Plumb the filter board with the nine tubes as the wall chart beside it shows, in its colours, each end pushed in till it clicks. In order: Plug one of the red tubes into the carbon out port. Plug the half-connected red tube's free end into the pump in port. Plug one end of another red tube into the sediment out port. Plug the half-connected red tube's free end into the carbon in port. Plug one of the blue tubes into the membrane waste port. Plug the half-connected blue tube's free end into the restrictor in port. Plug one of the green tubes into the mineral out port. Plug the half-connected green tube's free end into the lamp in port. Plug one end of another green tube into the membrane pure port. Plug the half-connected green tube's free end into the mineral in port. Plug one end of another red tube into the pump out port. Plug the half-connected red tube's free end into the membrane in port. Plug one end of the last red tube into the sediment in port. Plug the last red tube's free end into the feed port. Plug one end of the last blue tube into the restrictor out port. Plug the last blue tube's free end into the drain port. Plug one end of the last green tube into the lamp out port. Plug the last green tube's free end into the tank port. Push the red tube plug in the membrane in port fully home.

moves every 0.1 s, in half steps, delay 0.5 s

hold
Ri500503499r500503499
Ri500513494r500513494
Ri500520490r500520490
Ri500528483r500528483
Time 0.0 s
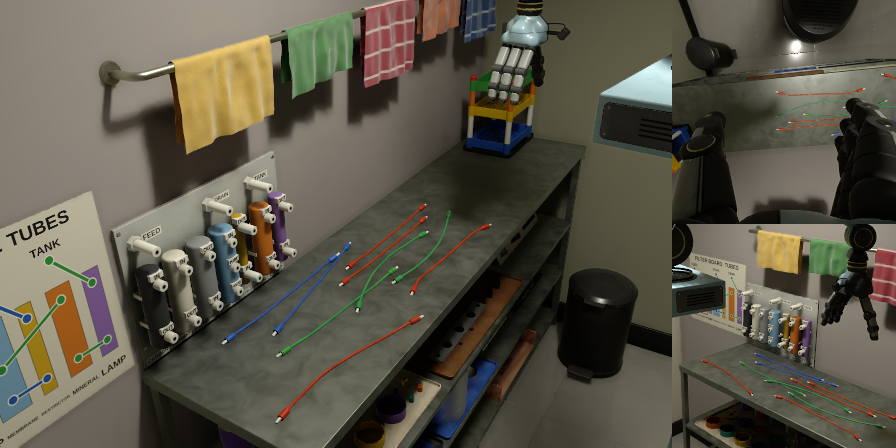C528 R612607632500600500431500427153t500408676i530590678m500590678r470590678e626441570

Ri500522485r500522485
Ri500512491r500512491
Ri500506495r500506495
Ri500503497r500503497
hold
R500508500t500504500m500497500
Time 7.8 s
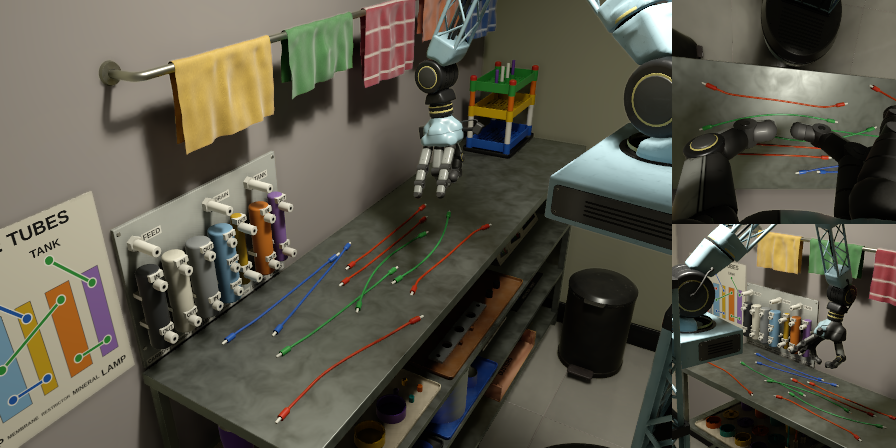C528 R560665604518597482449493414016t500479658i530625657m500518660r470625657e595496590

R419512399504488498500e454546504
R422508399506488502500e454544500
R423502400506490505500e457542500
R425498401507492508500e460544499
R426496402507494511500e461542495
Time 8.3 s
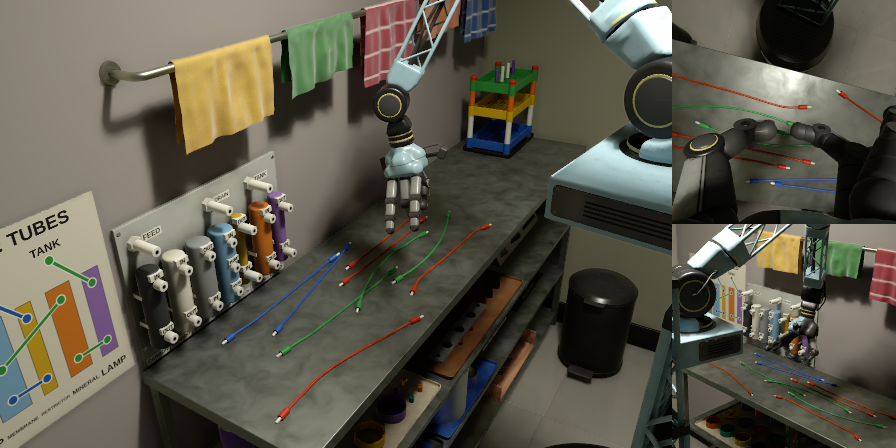C528 R540670579526595484460496408016t500479658i530625657m500518660r470625657e581507591

R428492406507496511500e464542495
R431486409506496512500e465542496
R437484415505498514500e469536494
R440484421503500515500e471532492
R445482427503502515500e473530492
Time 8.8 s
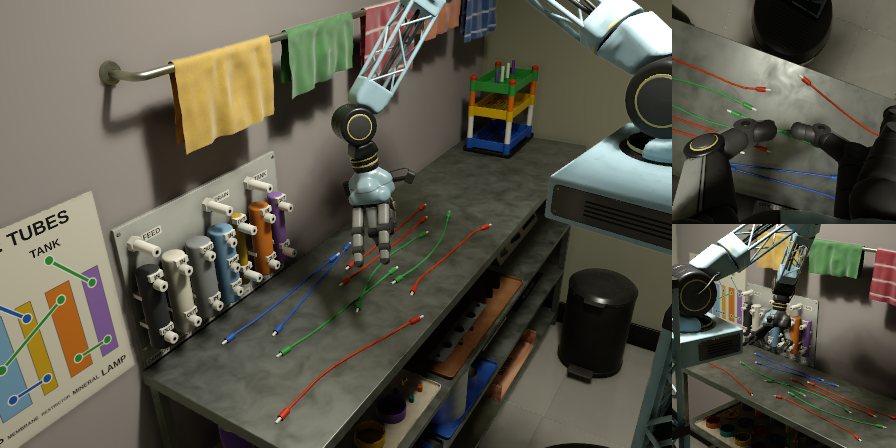C528 R518671552525597493469501405016t500479658i530625657m500518660r470625657e569519590

R450480434502504514500e478528493
R455480440500504513500e482524494
R462480448500502513500e484522495
R470482457501502511500e488518499
R477486464500504510500e490514497
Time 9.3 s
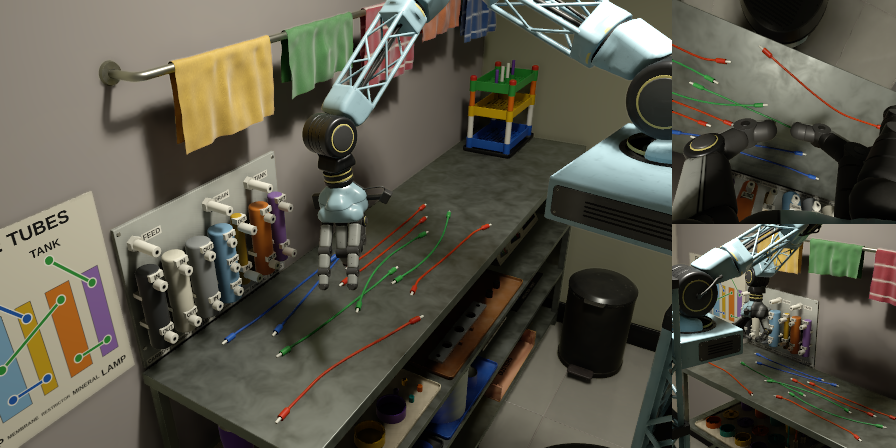C528 R498667527512599500470503405016t500479658i530625657m500518660r470625657e560529588

R482490474e492510497
R488492483499500504500e496508499
R495496494
hold
hold
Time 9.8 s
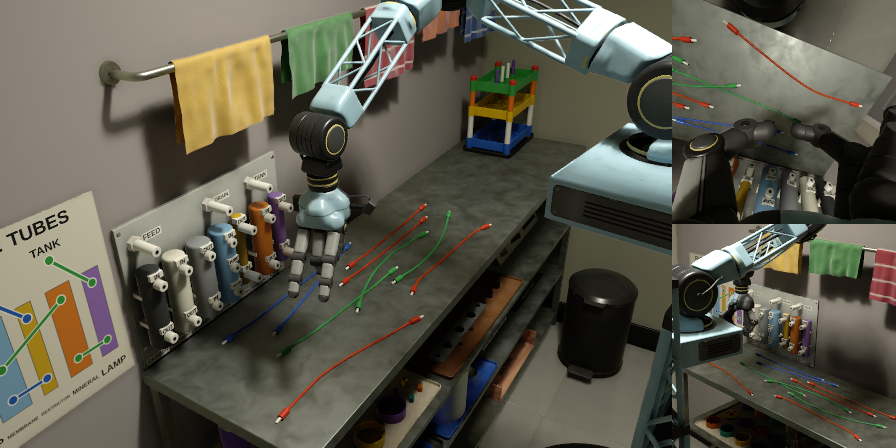C528 R488662514502600500467501406016t500479658i530625657m500518660r470625657e555535586

R500500500
hold
R497508490500494500500
R488524470500480500500
R475544448499460502500
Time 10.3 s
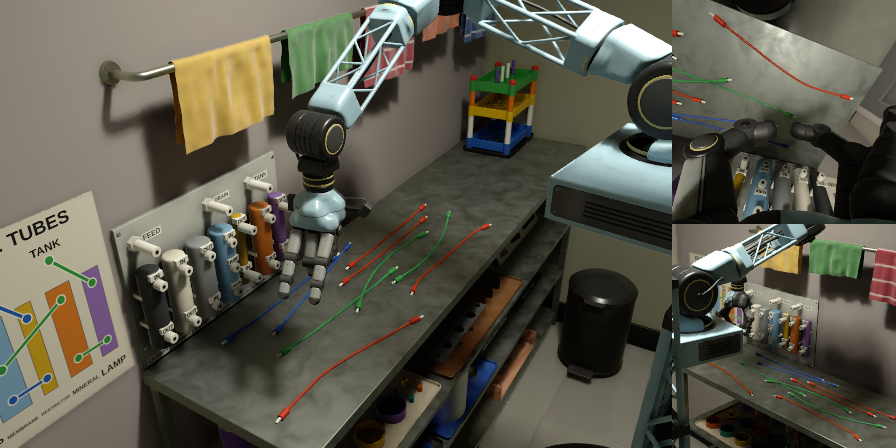C528 R486661512500600500467500406016t500479658i530625657m500518660r470625657e555536586

R467560429497442500500e447570464
R464570419497428500500e440584453
R464570419497420500500e444584449
R464568419497418500500e449578442
R464568419497418500500e452580438
R464568419497422500500e457576434
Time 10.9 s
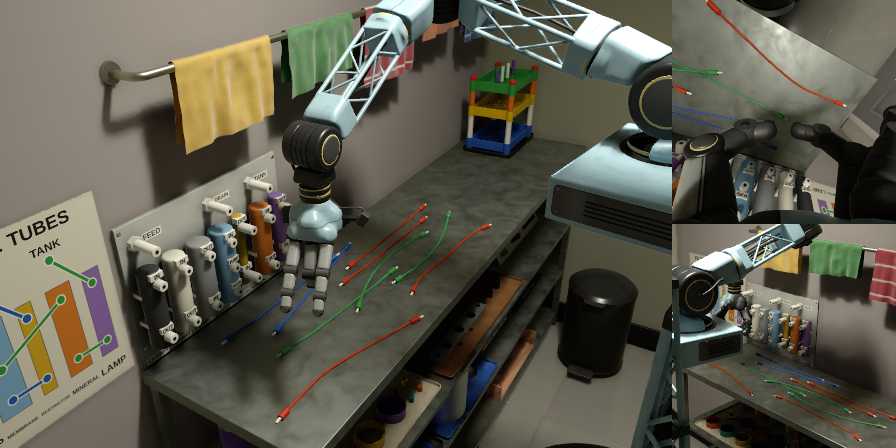C528 R482670501500600499494499400016t500479658i530625657m500518660r470625657e546545580

R466568420497430500500e459574425
R470564431499444502500e469566433
R477554452499462502500
R486538472499478502500
R496518489
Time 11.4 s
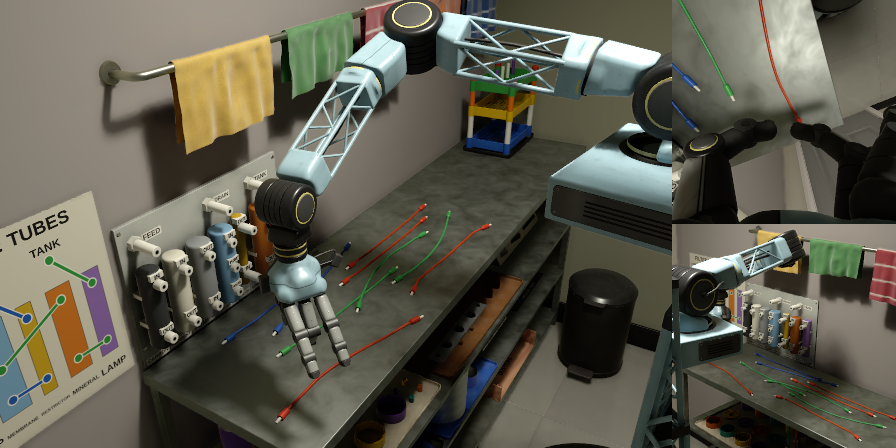C528 R472689479504600497565495424016t500479658i530625657m500518660r470625657e532568563

hold
hold
hold
hold
R505518509
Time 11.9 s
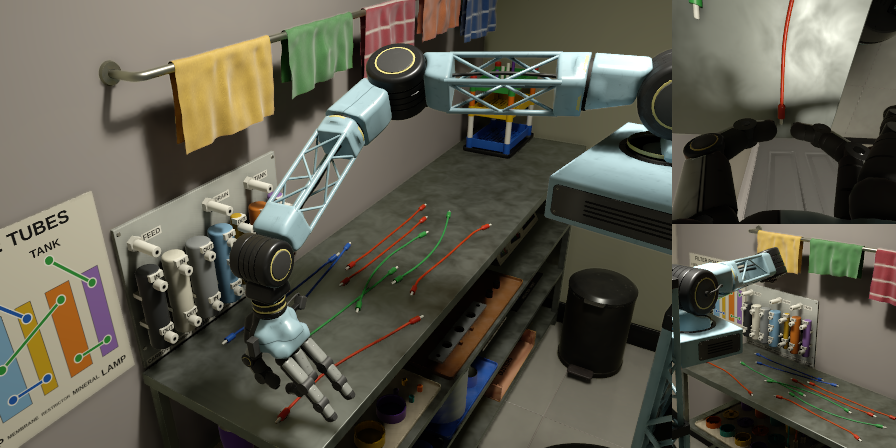C528 R466702467505600498586494449016t500479658i530625657m500518660r470625657e526580550

R509536517
R509542517e504528511
R509538512499498502500
R507534508
R504526505
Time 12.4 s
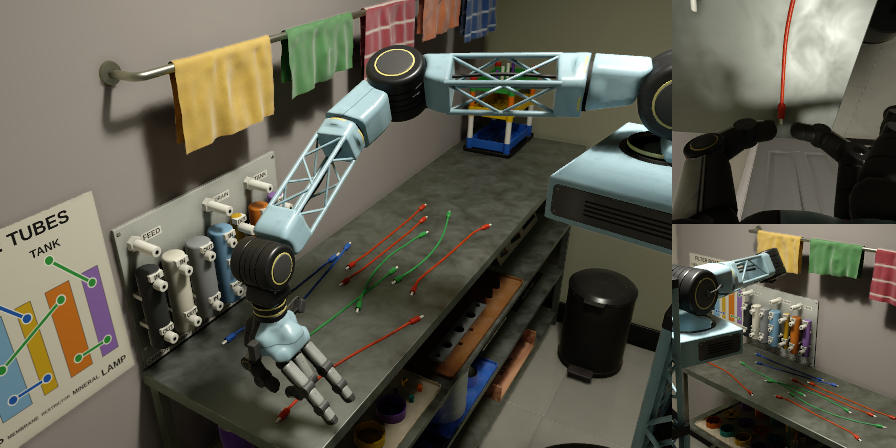C528 R466702468505600497586495448016t500479658i530625657m500518660r470625657e526581551

R500518503
R500506500
hold
hold
hold
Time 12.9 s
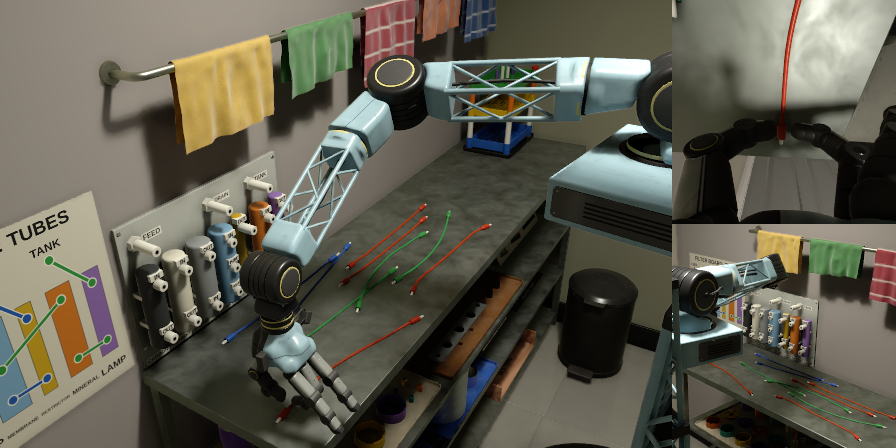C528 R469713471504600497586495449016t500479658i530625657m500518660r470625657e527586552

R500502500
R500504500502502501500
R500506500
R500506500
R502506501
R502504501
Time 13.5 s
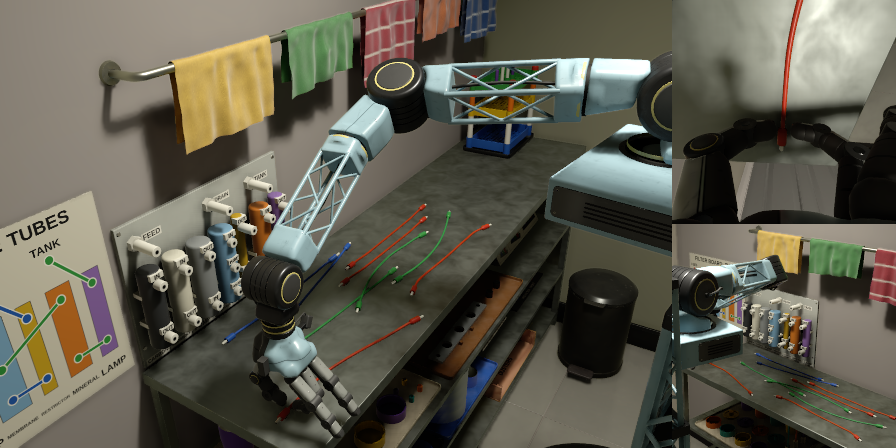C528 R469714471504600497586495449016t500479658i530625657m500518660r470625657e527587552

R500504500
R500506500
R502506501
R500498500
R500498500
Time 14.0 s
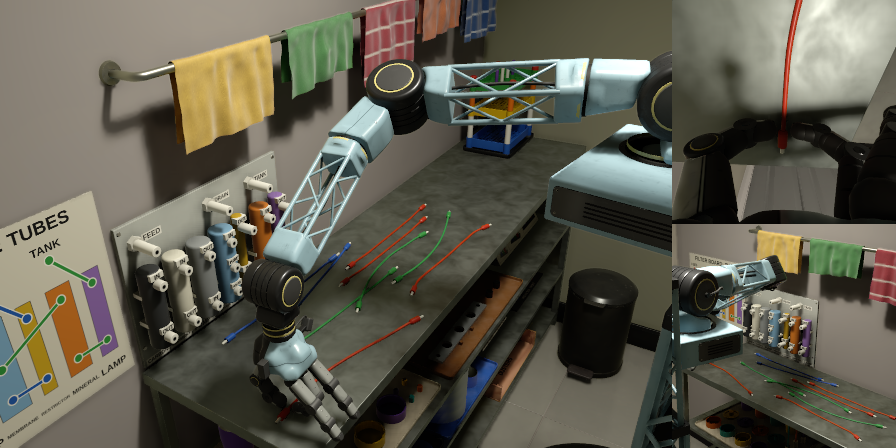C528 R469715471504600498586495448016t500479658i530625657m500518660r470625657e527587551

hold
R502500501
hold
hold
R500502500
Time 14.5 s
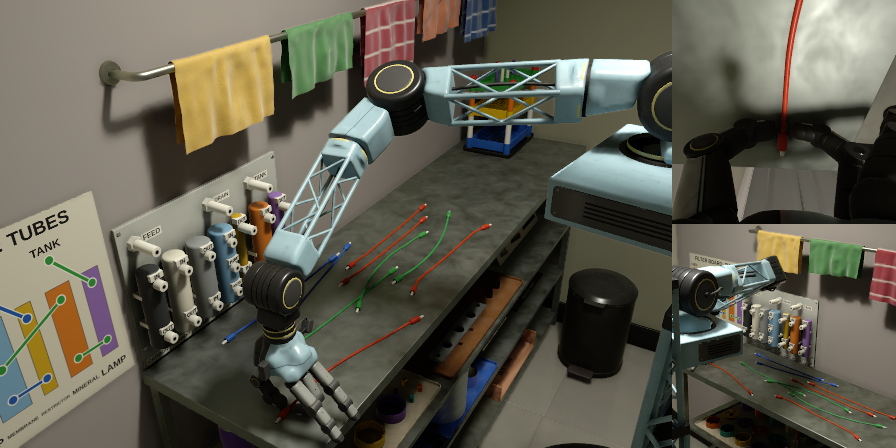C528 R468716471504600498586496448016t500479658i530625657m500518660r470625657e527588551

R500502500498498499500t500502500m500499500
Rt500505500m500495500
hold
Rm500495500
Rt500503501m500495500
Rt500503501m500495500
Rm500495500
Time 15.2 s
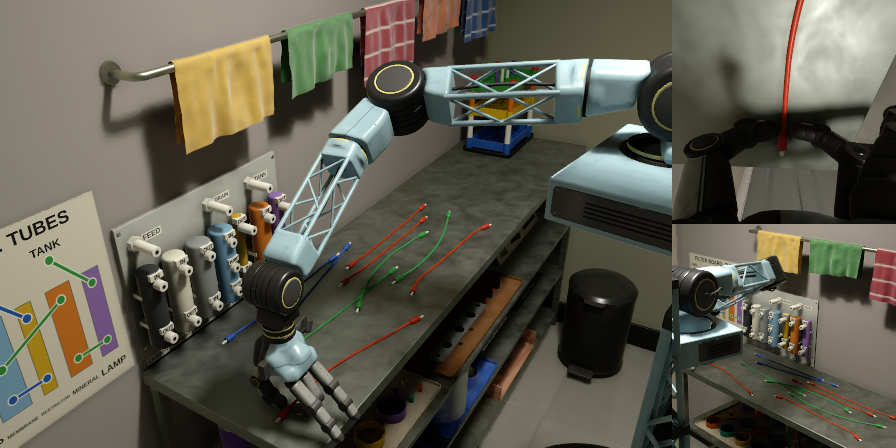C528 R468716471504600497586495449013t500481657i530625657m500517660r470625657e527588551

Rt500504500m500495500
Rt500499500m500494499
Rt500502498i500498501m500495497r500498501
Rt500506497i500493506m500491494r500493506
Rt500509496i500493506m500488492r500493506
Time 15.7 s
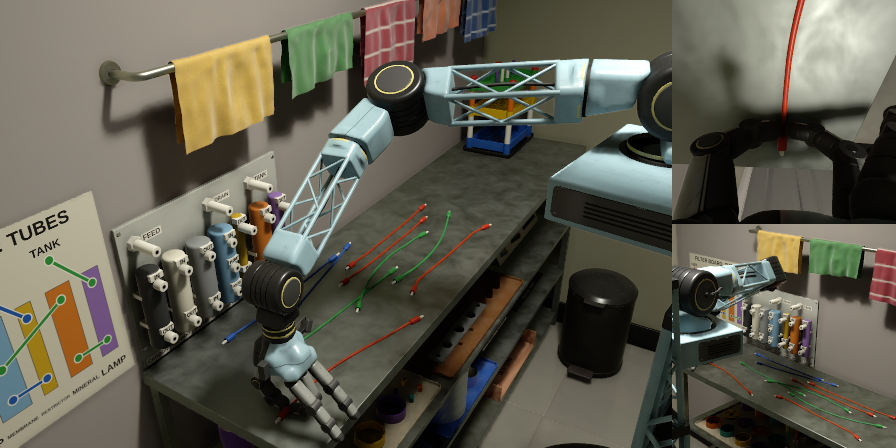C528 R468716471504600497586495449003t500485658i530625657m500511661r470625657e527588551

Rt500508496i500492506r500492506
Ri500492506r500492506
Ri500492506r500492506
Rt500505498i500492505m500492496r500492505
R502496501t500504498i500492505m500493496r500492505
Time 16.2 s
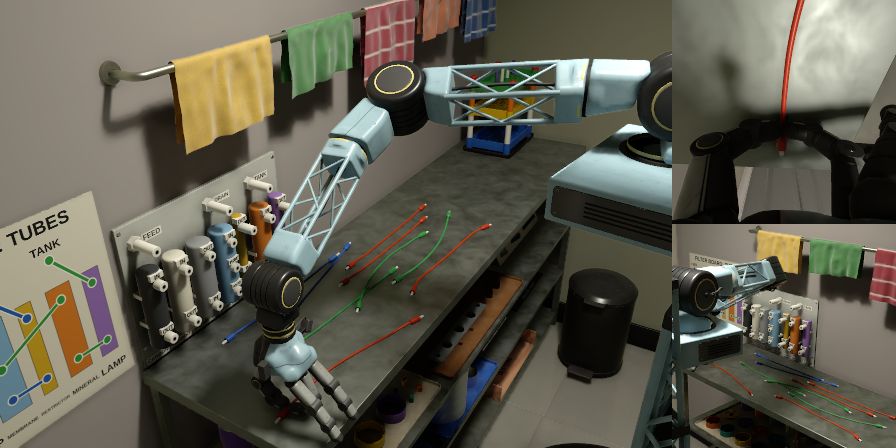C528 R468716471504600497586495449000t500486657i530620661m500509660r470620661e527588551

R499478502500502500500i500492505m500492496r500492505
R495458504500506500500t500506497i500492505m500490494r500492505
R481442508500518500500t500504498i500492505m500493496r500492505e501466508
R463436515498534499500t500503499i500492504m500494497r500493503e501472508
R446448521497552498500t500504498m500493496e502480507
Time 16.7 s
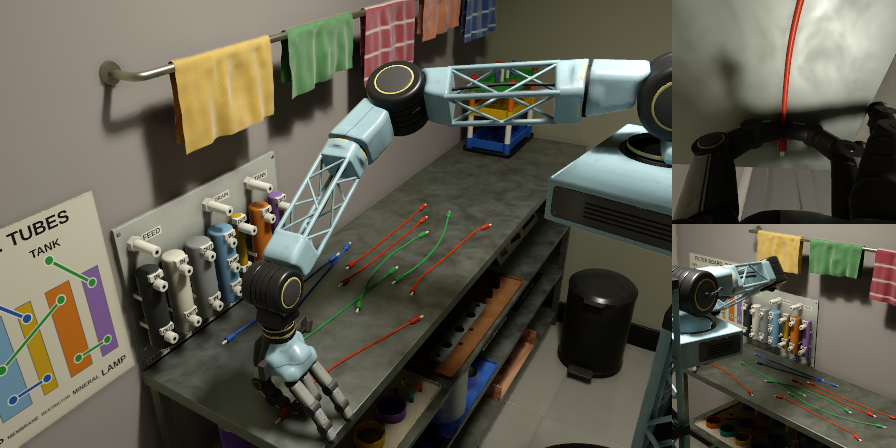C528 R469716471505600497586494449000t500487658i530610668m500509660r470609669e527588551

R438466525496562499500i500496502m500492495r500497501e500494503
R439476523497566500500t500506497i500497501m500490495r500498501e500498500
R443478524497568500500m500489494e498492499
R447480522496568502500t500507496m500488493e498492499
R448480521496566502500e498492499
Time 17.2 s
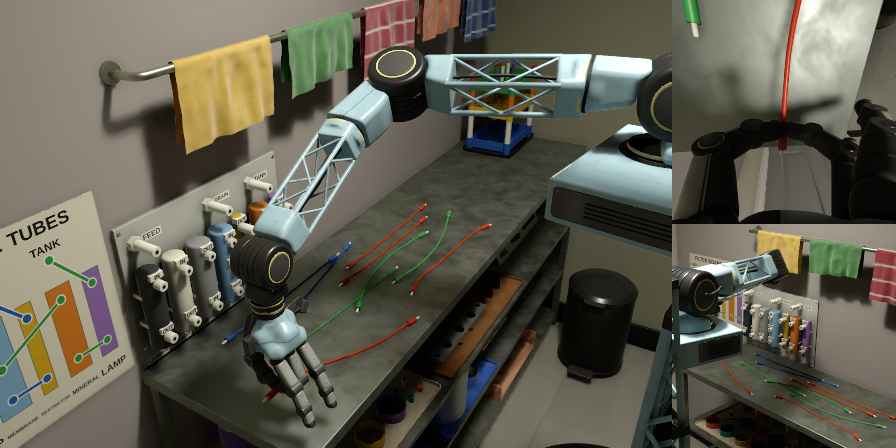C528 R461702474504600495570493429000t500486658i530598675m500509661r470597675e527580554

R448482521496566502500e498490493
R446480521498568503500m500488493e494490488
R442478523498568503500e497488488
R438478525498564503500e493492479
R435490528499556504500t500508496
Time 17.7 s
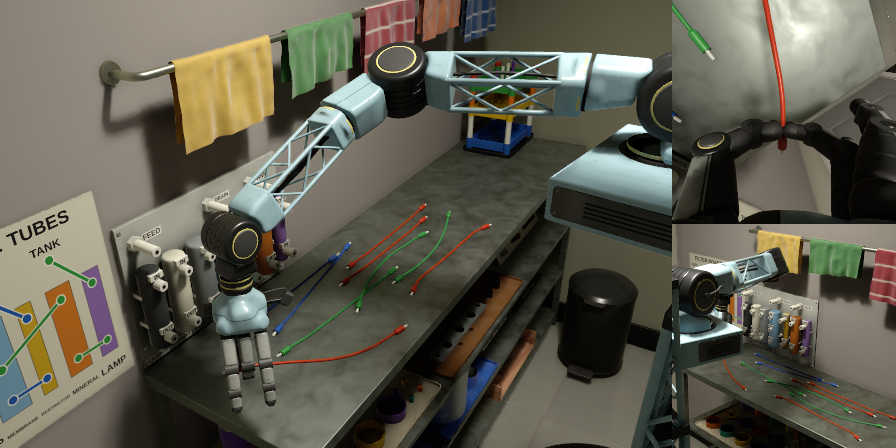C528 R445696480499600490514491401000t500487658i530594676m500508661r470595676e527579553

R440510529500546503500t500505497i500502499m500492495r500501499
R453524524500526503500t500503498i500507497m500494497r500506497
R471528518500510503500i500511495r500511495
R488520509i500512494r500512494
Rt500504498i500509495r500509495
